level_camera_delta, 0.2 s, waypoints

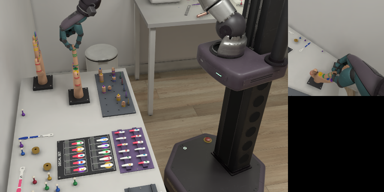R -260 616 1179, 3 100 3, -99 4 -14, 7, tips 14 36 123, 24 58 125, 6 58 125, -10 42 56, -22 42 51. Base. Camera 1629, 1 58 81, 100 -1 0

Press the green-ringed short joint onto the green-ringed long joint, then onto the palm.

R500501500500500500493t501510497i499495498m500496498r500500500l501499501
